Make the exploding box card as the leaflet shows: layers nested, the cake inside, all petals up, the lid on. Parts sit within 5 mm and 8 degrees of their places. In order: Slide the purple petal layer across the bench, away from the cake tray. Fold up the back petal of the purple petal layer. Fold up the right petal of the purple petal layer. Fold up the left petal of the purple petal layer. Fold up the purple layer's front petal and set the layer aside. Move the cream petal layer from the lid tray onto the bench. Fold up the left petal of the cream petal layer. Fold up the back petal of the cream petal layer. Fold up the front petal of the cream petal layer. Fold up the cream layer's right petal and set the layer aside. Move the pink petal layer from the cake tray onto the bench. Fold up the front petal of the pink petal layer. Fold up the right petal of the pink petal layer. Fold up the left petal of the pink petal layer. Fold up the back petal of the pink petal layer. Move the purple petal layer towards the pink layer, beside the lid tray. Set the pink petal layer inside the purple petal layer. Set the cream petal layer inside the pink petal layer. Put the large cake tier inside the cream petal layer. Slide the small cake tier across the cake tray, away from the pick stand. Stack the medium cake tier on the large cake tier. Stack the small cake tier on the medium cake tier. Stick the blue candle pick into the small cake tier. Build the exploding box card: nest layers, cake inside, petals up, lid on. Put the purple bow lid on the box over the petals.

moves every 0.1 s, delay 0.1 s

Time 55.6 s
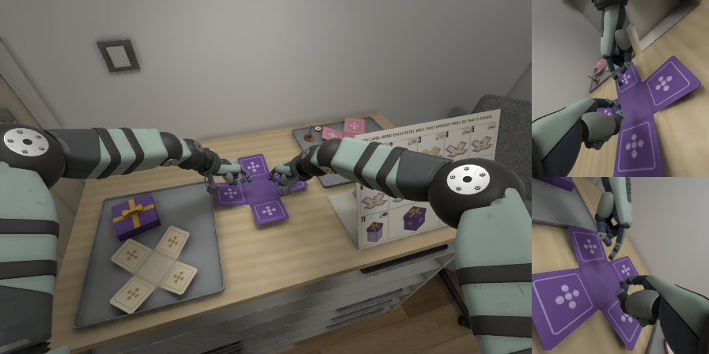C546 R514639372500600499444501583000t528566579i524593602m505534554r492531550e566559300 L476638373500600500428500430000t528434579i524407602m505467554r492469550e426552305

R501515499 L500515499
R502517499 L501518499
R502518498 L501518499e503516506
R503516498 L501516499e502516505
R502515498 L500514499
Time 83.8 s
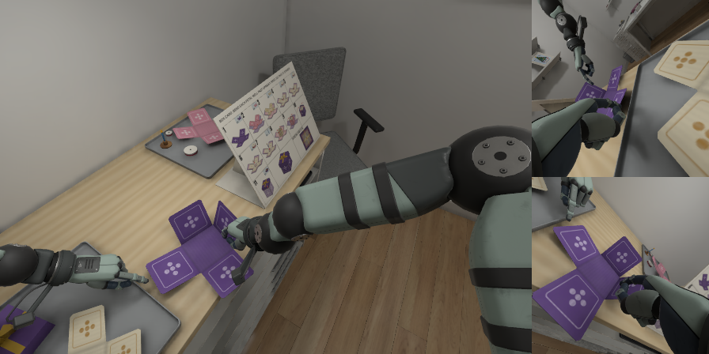C546 R488640322500600499433501574000t528566579i524592602m505534554r492531549e559547297 L420646306510599509405513470000t528435579i525407602m505467554r492469550e380592235

R501524499
R501513498
hold
hold
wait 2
R500502499 L500500499
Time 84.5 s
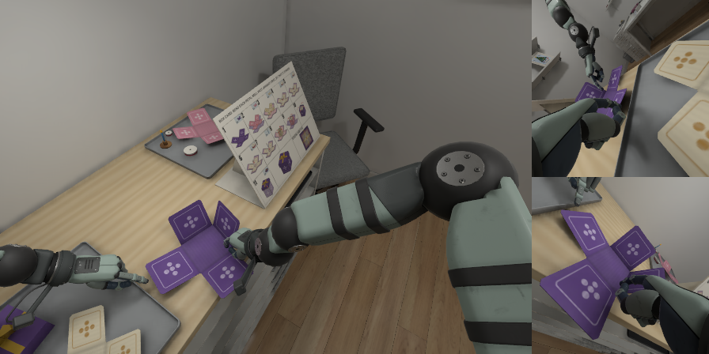C546 R488646322500600499433501574000t528566579i524592602m505534554r492531549e558551299 L420646305510599509405513470000t528435579i525407602m505467554r492469550e380593234

R500505499 L500502498
R501509499 L501505498
R501511500 L501506499
R500510499 L501507499
R500507499 L501508499
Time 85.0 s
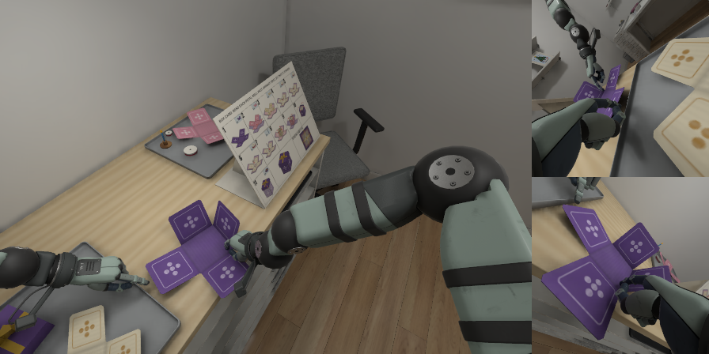C546 R488651322500600499433501574000t528566579i524592602m505534554r492531549e557555300 L420649305510599509405513470000t528435579i525407602m505467554r492469550e380593234

L502508499
L502506500
L504504502
Ri499498501 L506501504
L507498504500499500500
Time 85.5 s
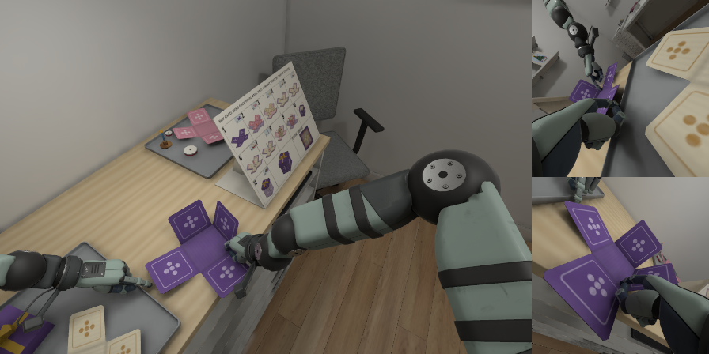C546 R487651323499600500433500574000t528566579i525593601m505534554r492531549e557555301 L421652306510599509405513470000t528435579i525407602m505467554r492469550e379592236

L506494503500498500500
L506489502500496500500
Ri500498501 L507484501499494500500
L510477501499490499500
L515472503499486499500i499499499
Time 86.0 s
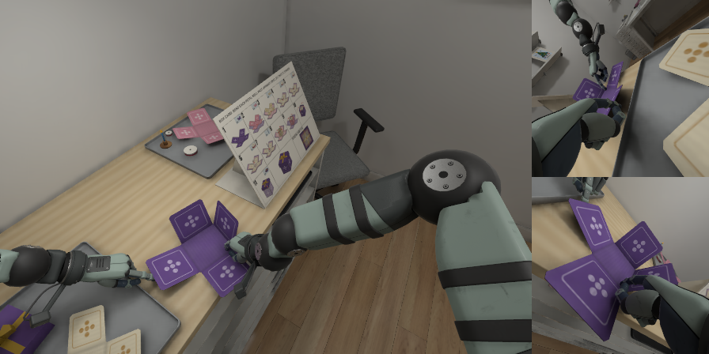C546 R487651323499600500433500574000t528566579i523593602m505534554r492531549e557555301 L424647308510599509408513464000t528435579i525408602m505467554r492469550e380593235

Ri501498501 L521470507498482498500
L526472510498481498500
L530478515498483498500
Ri501497501 L533484519498486499500
L534493523499491499500
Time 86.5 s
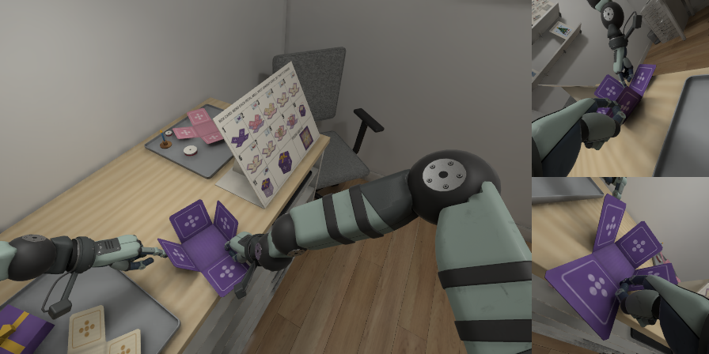C546 R487651323499600500433500574000t528566579i524593602m505534554r492531549e557555301 L436634314510599509423514438000t528435579i524408602m505467554r492469550e379590240

L533501525
L530511525
L527518522
L521522517
L516522512
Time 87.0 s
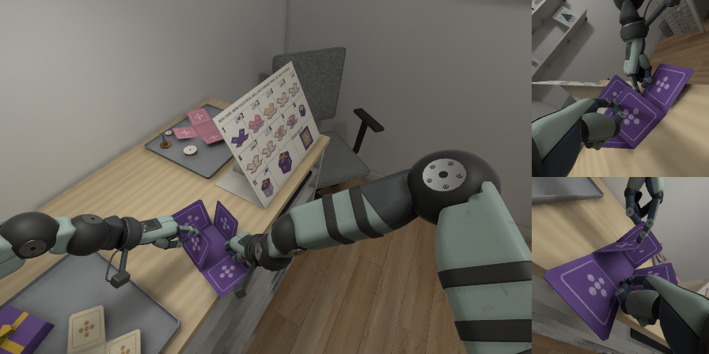C546 R487651323499600500433500574000t528566579i524592602m505534554r492531549e557555300 L451638327510599509427513433000t528435579i524408601m505467554r492469550e381570262

R501500498 L510520507
R501497497i500497501 L506517504
R504492494 L503515501
R508485490e510491497 L502514500i501501501
R515476483i500501500e517483493 L502510500
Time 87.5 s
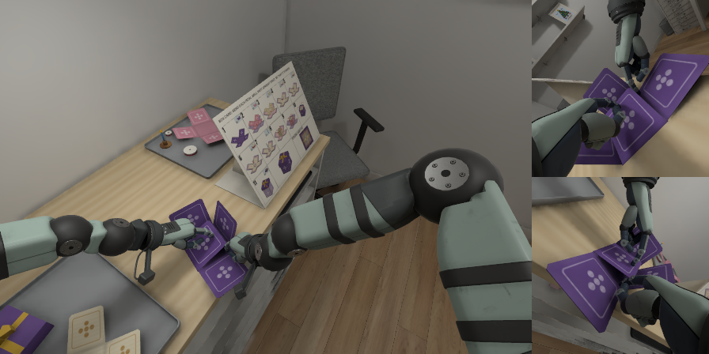C546 R488649321500600499433500574000t528566579i524590603m505534554r492531549e559553299 L454648330510599509427514433000t528435579i524407601m505467554r492469550e385567271

R520470478i500502499e520475489 L502506500
R518472480i500502499 L502502499
R512479485
R506489492
Li500500499
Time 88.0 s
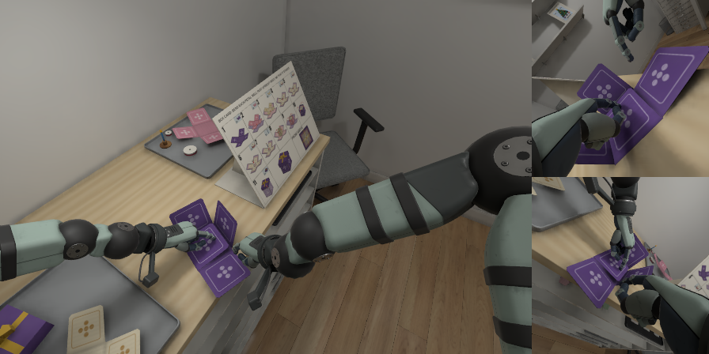C546 R495637313500600500433500574000t528566579i525592602m505534554r492531549e566542295 L455650330510599509427514433000t528435579i524408602m505467554r492469550e385568272

hold
Li499500500
R501500498500499501500 L500498498i499501501
R502502494501496501500 L495492497500502500500
R503505490503493501500 L490486496500504500500
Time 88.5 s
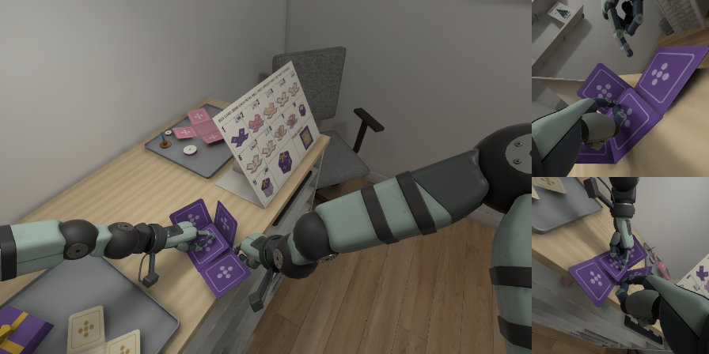C546 R496637313499600499432500573000t528566579i525592602m505534554r492531549e567543295 L454649330510599509427514433000t528435579i524407602m505467554r492469550e384568271

R505510484504488502500 L482480491500504501500
R506513479505484503500 L476477484
R508514476506483503500 L472482478500501500500
R507514477506483503500 L472487476
R506512482505486503500 L474484478
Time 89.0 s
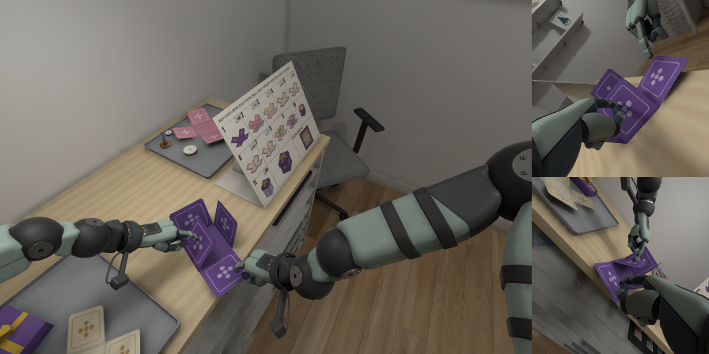C546 R498643304494600507417491555000t528566579i525592602m505534554r492531549e577552296 L443641323511599509424514437000t528435579i524408602m505467554r492469550e378583249

R505508488504490502500 L479475483
R503504493 L490466490
R501501497500498500500 L502462499499500502500
R501500499 L519470513497499504500
L533481523494497507500
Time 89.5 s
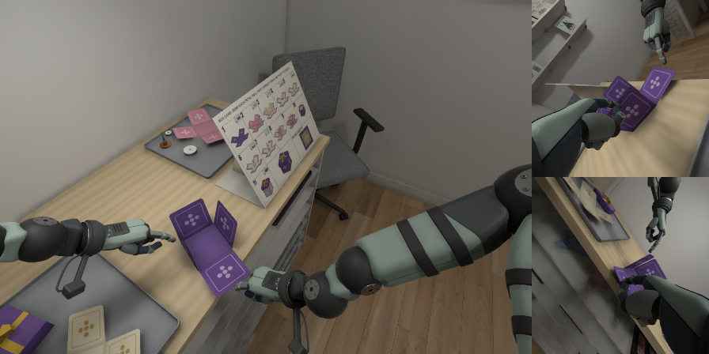C546 R499646300491599510411487543000t528566579i525592602m505534554r492531549e582556297 L438626319510599508423513437000t528435579i524408602m505467554r492469550e378583248

L536489525493496508500
L531493520495497507500
L518496510497498503500
hold
hold
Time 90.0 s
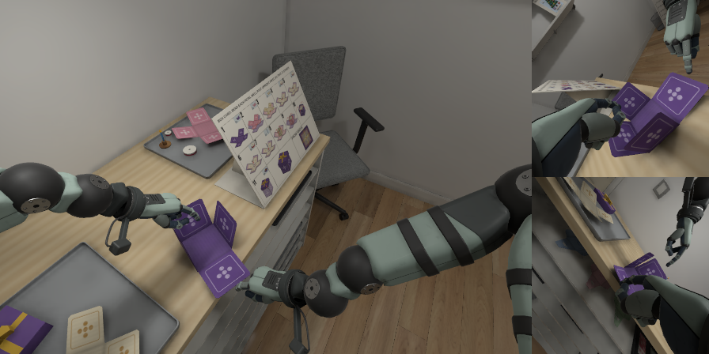C546 R499646300491599510411488543000t528566579i525592602m505534554r492531549e581556296 L450622328500600499426499433000t528435579i524408602m505467554r492469550e383559266

L499499498501500500500
hold
L502499500
hold
hold
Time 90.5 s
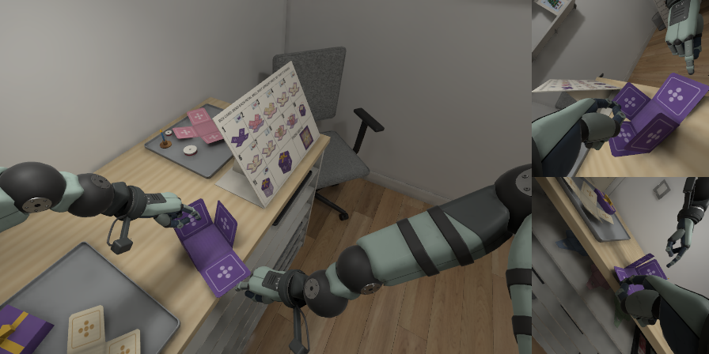C546 R499646300491599510411488543000t528566579i525592602m505534554r492531549e581556296 L450622328500600500426500433000t528435579i524408602m505467554r492469550e384560266

Lt499501502
Lt498513513i499500501m500501510r500499500
Lt494537525i498501501m499491533r500499501
Lt491560524i497503502m500465548r500499503
Lt489559514i497503501m500445540r500498505
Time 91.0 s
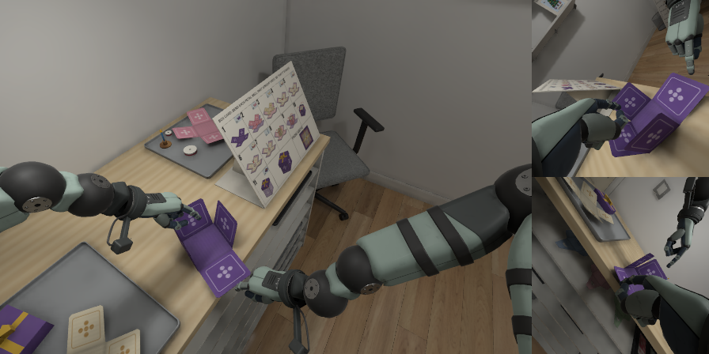C546 R499646300491599510411488543000t528566579i525592602m505534554r492531549e581556296 L450622328500600500426500433017t524464602i522409603m504461585r492468551e384560266

Lt489545501i498502501m501451520r500498505
Lt493525496
Lm501489499
hold
hold
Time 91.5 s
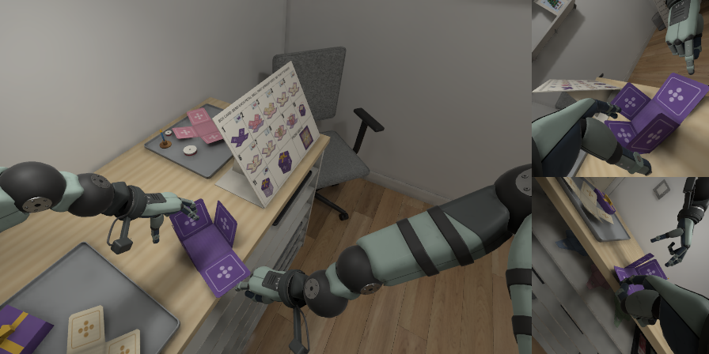C546 R499646300491599510411488543000t528566579i525592602m505534554r492531549e581556296 L450622328500600500426500433081t513510603i520411604m505411605r492466556e384560266

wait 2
Lt500493501i500502500m500503500
L501500499t500490501i500505501m500506500
L501501499i500505501
L500502498t500493500i500503499m500506500
Lt500493500i500499499m500506500
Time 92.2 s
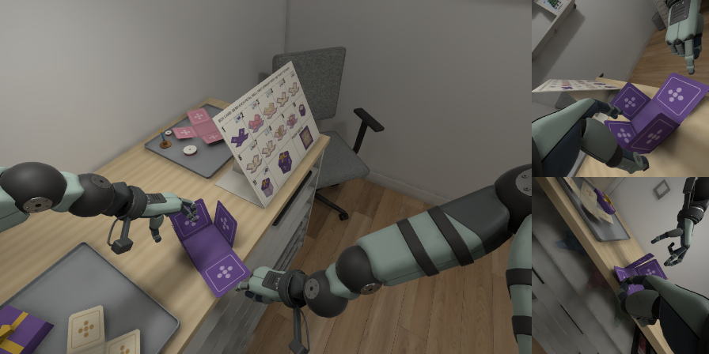C546 R499646300491599510411488543000t528566579i525592602m505534554r492531549e581556296 L450622328500600500426500433071t513500604i520419607m505416605r492466556e384560266

L500501498500500499500t500493500m500506500
L501501499t500493500i500502499m500505500
L501502499t500493500i500504499m500505500
L501501499501500500500t500494500i500504500m500505500
L501501499t500495500i500505500m500505500
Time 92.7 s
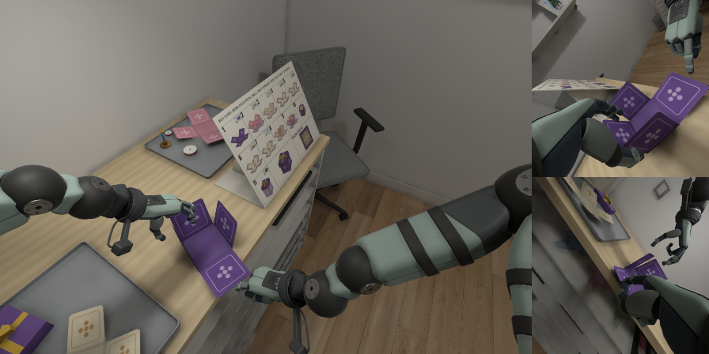C546 R499646300491599510411488543000t528566579i525592602m505534554r492531549e581556296 L450623328501600500426501433055t513491604i520422605m505425605r492466556e383561266

L500501498t500496500i500506500m500505500
L500502498t500497500m500505500
L500501499501501499500t500497500i500505500m500505500
L501501499t500497500i500506500m500505500
L501502499i500506500m500505500
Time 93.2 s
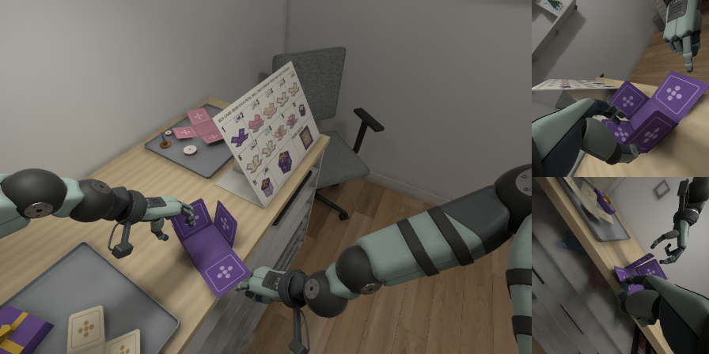C546 R499646300491599510411488543000t528566579i525592602m505534554r492531549e581556296 L450624328502600501426502433044t513486604i520428605m505431605r492466556e383562265

L501502498t500497500i500505500m500505500
L501502499t500497500i500505500m500505500
L501503499i500505500m500505500
L500503499t500497500i500505500m500505500
L500503498t500497500i500504500m500505500
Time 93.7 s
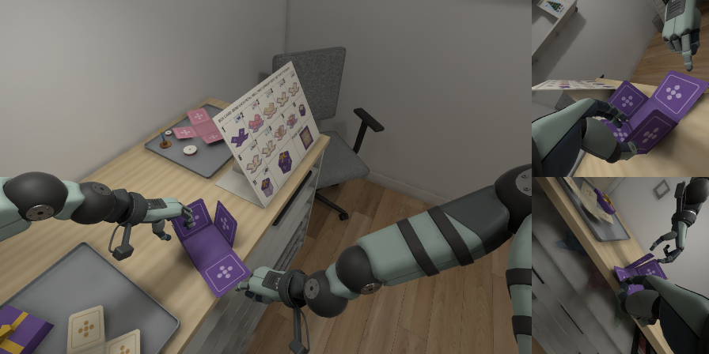C546 R499646300491599510411488543000t528566579i525592602m505534554r492531549e581556296 L450626328502600501426502433031t513482604i519437605m505440605r492466556e383563265

L501503498t500497500i500504500m500505500
L501503499t500497500i500504500m500505500
L501502499t500497500i500504500m500505500
L501502499t500497500i500504500m500505500
L501503499t500497500i500504500m500505500
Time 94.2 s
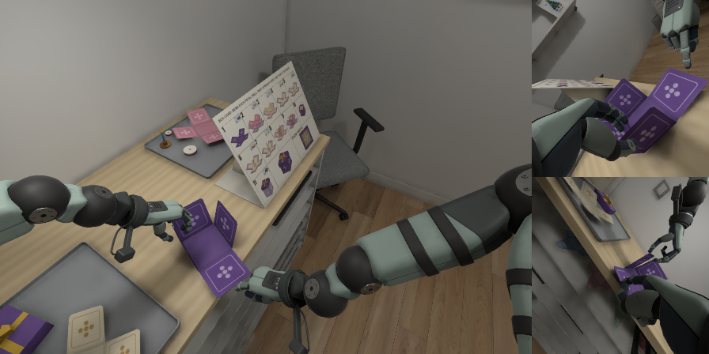C546 R499646300491599510411488543000t528566579i525592602m505534554r492531549e581556296 L450628328502600501426502433021t513478604i519443605m505446605r492466556e383563266

L501503499t499496500i500504500m500505500
L500502499i500504500m500505500
L500502499t500496500i500504500m500505500
Lt500496500i500504500m500505500
L501500499t500496500i500504500m500505500
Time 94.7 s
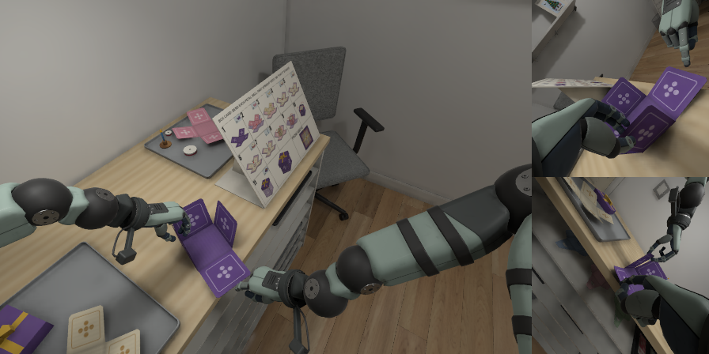C546 R499646300491599510411488543000t528566579i525592602m505534554r492531549e582556296 L450630328502600501426502433010t513474604i520449605m505454605r492466556e383563266

Lt500496500i500505500
Lt500496500i500505500
Lt500496500i500505500
Lt500501500i500505500
Lt500497499i500501499m500503499r500500499
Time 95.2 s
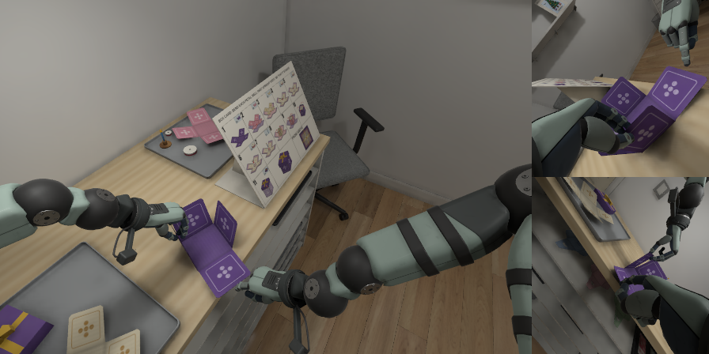C546 R499646300491599510411488543000t528566579i525592602m505534554r492531549e581556296 L450630328502600501426502433000t513469605i520455606m505457606r492466556e383563266

Lt501493497i499502498m500505497r500500498
Lt501488496i499502498m499506497
Lt501490496r500500497
Lt501491497i499504498
Lr500500498
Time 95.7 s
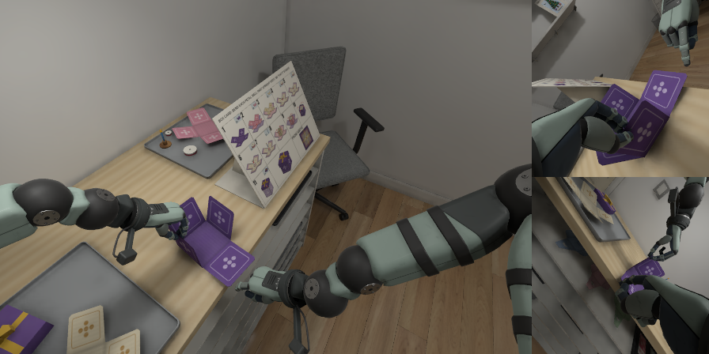C546 R499646300491599510411488543000t528566579i525592602m505534554r492531549e582556296 L450630328502600501426502433000t513467604i519456605m505459605r492466553e383563266

Lr500500498
Lr500500498
hold
Lt500491497r500500498
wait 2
R503500502500498500500 L500499498r500499498
R506500507500495500500 L500499497502500499500
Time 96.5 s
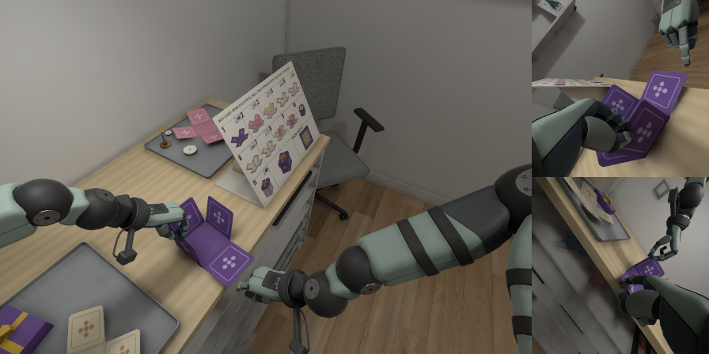C546 R500646300491599510410488542000t528566579i525592602m505534554r492531549e582556296 L450630328502600501426502433000t513467604i519456604m504459605r492466549e383563266

R510500514500491500500 L499499496503500498500
R512500518500488500500 L498500495504500497500
R512502519501488501500 L498500495504500497500r500499499
R510505516501489501500 L498500495504500497500
R507510510500493500500 L498499495504500497500
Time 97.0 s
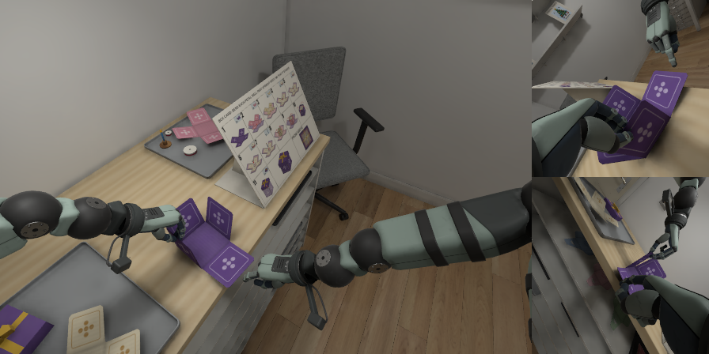C546 R504647309488599509404487525000t528566579i525592602m505534554r492531549e589558293 L449630327506599508426510434000t513467604i519456604m504459605r492464547e380570260

R503513505 L497500495504500496500
R498511502500499500500 L497500495505500496500
R496506503 L497500494505500496500
R495503504 L497500494506500496500
R494500505 L497500494506500496500
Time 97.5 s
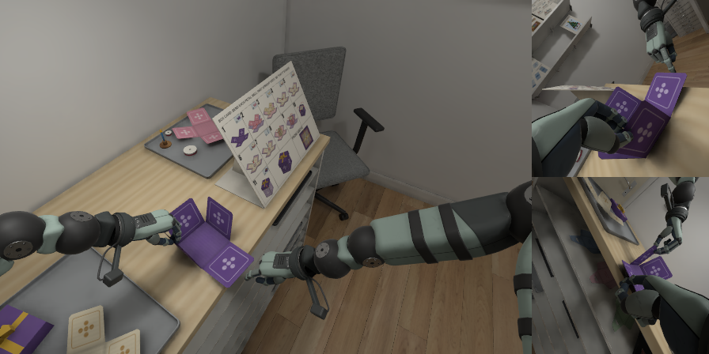C546 R504652312489599508403487522000t528566579i525592602m505534554r492531549e587561295 L447630325513598516427521435000t513467604i519456604m504459605r492464547e378581250

R494497504500501500500 L496501494505500496500
R494494503500502500500e496500502 L496501494505500496500
R495489501500504501500 L497501494505500496500
R495484500499506501500 L498500494505500496500t499492497i500504499
R493478501499510501500 L498500495504500497500
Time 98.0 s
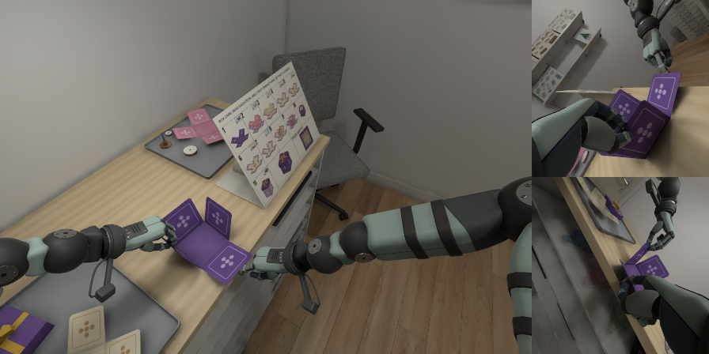C546 R500648313488599508405487527000t528566579i525592602m505534554r492531549e585560296 L446631323520595525429532437000t513467604i519456604m504459605r492464547e379592240

R487473502499514501500 L498500496503500497500
R480470505498518502500
R474471509498520502500
R470477514498518502500
R468484518499514501500
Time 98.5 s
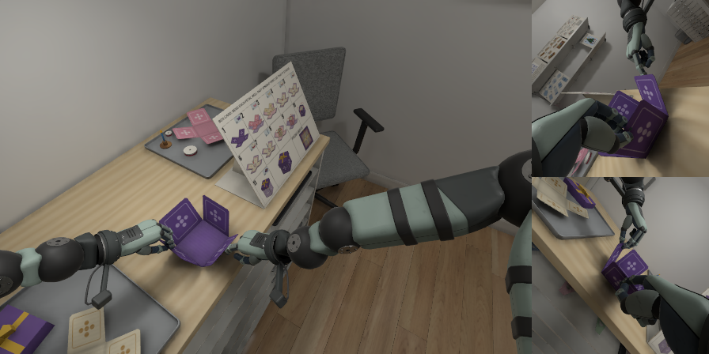C546 R489635318489599508417486554000t528566579i525592602m505534554r492531549e573549297 L445631322523593528430536438000t512467604i520456605m504459605r492464547e380594237

R467493521499509501500e465502507
R468501523
R471510523
R474517521
R479521516
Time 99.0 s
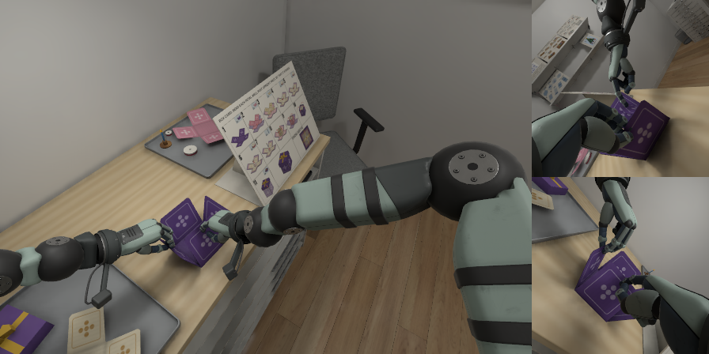C546 R473637329489599507422487561000t528566579i525592602m505534554r492531549e557553300 L445631322523593528430536438000t512467604i520456605m504459605r492464547e380594237

R485522512
R492519507
R496517504
R498514502
R499513500
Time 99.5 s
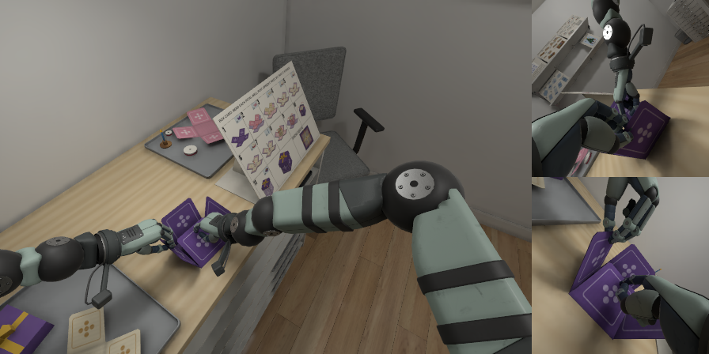C546 R468647333489599508422486561000t528566579i525592602m505534554r492531549e550562301 L445631322523593528430536438000t512467604i520456605m504459605r492464547e380594237

R499510500
R500507499
hold
hold
hold
R504492495
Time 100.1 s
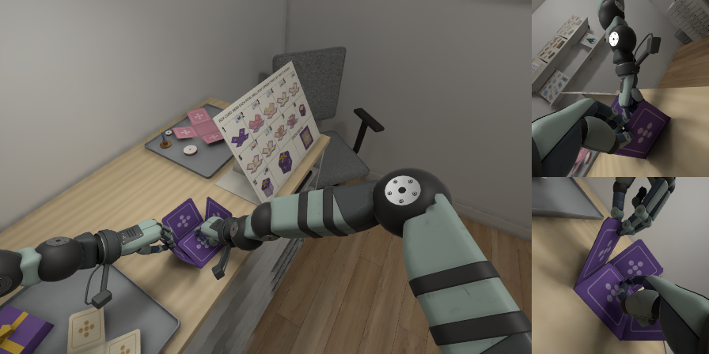C546 R467650333488599508422486561000t528566579i525592602m505534554r492531549e549564302 L445631322523593528430536438000t512467604i520457605m504459605r492464547e380594237

R508485491i499500500
R514479485
R521478480e523482497
R527483476
R530488475
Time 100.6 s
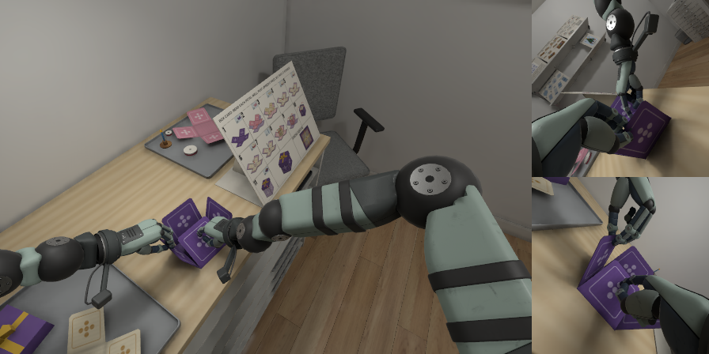C546 R474642327488599508422486561000t528566579i524592602m505534554r492531549e559556300 L445631322523593528430536438000t512467604i520457605m504459605r492464547e380594237

R528485477
R523477481i501500500
R512468489
R501464498
R488475509
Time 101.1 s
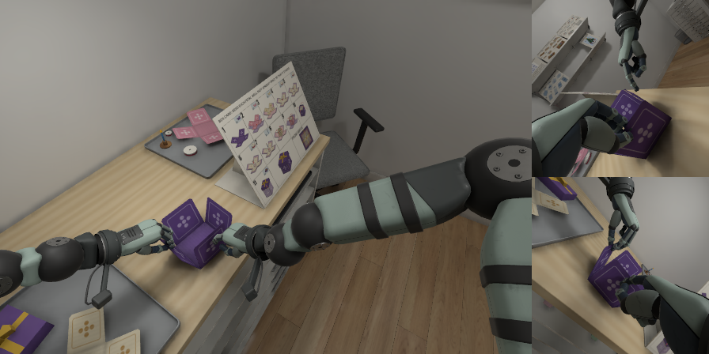C546 R484631319488599508422486561000t528566579i524592602m505534554r492531549e568544296 L445631322523593528430536438000t512467604i520457605m504459605r492464547e380594237

R480492516
R482509514
R490517508e488516508 Li498505498
R504515497e501513505
R515508488e512505501
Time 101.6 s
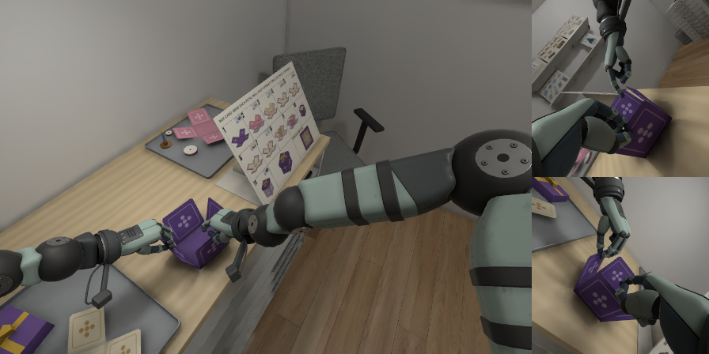C546 R478631324489599507422487561000t528566579i525592602m505534554r492531549e562548297 L445631322523593528430536438000t512468604i519457605m504459605r492464547e380594237

R521503483e517500498
R520502483
R515501488
R509499492
R503494497
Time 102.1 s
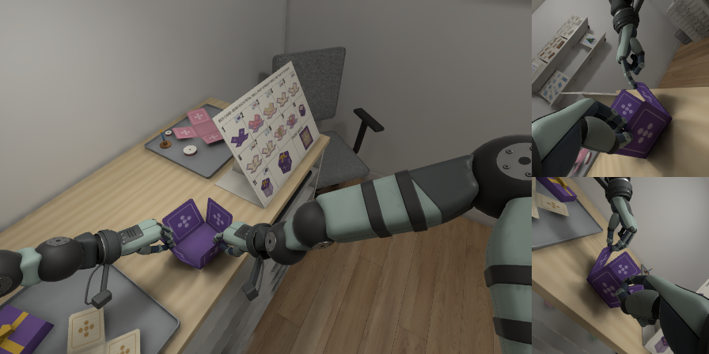C546 R486633318488599508422486561000t528566579i525592602m505534554r492531549e569547296 L445631322523593528430536438000t512468604i519457604m504459605r492464547e380594237

R501487498
R508479494 L501498498
R519473489500501499500 L501494498
R534474494499504498500 L499484498
R545477504497508497500 L495476499
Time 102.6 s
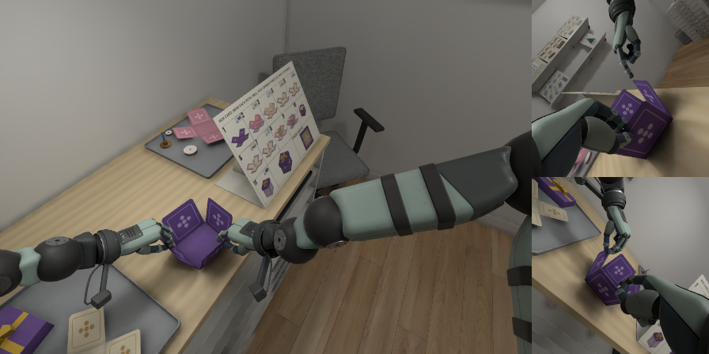C546 R491624315489599508422487562000t528566579i525592602m505534554r492531549e576538290 L445630322523593528430536438000t512468604i519457604m504459605r492464547e380594237

R550482518495511495500e532489480 L479477500501499500500
R549484526494512494500 L461484502502498499500
R540487525495511495500 L447490502502497498500
R529490518496508496500 L441493502503496498500
R517495509 L438494502503496498500
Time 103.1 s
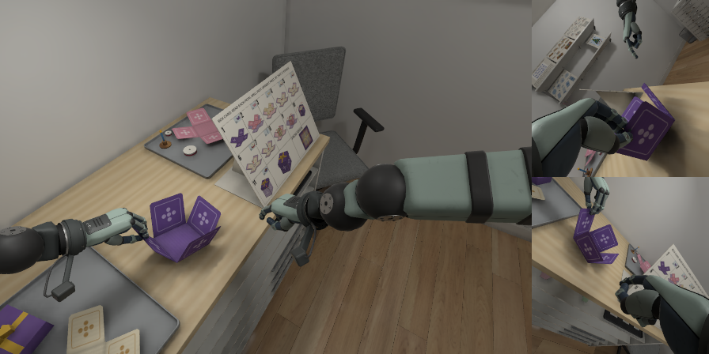C546 R514616326498600501435498576000t528566579i525592602m505534554r492531549e588534282 L427621323524592531433539437000t512468604i519457604m504459605r492464547e381598229

L439494503503497498500
R502499499500501500500 L439494503503497499500
L439494503503496499500
R500500499 L439494503503496498500
R500500499 L439494503503496498500
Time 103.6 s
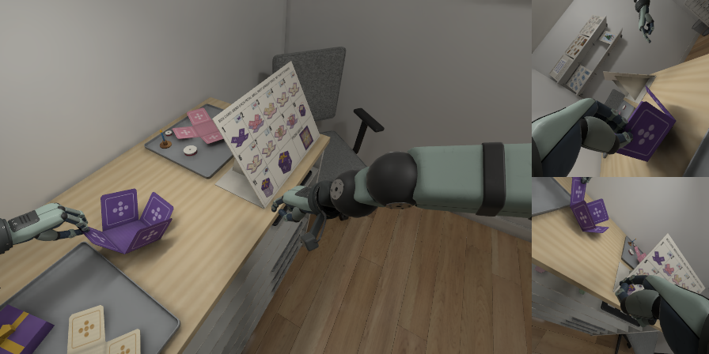C546 R517615328500600499437500577000t528566579i525592602m505534554r492531549e589533281 L395618324525589538438545435000t512468604i519457604m504459605r492464547e380593229

L439494503503497499500
L441495503503497499500t500491497i500503498
L453496502502497499500
L466497501502497499500
L473498501
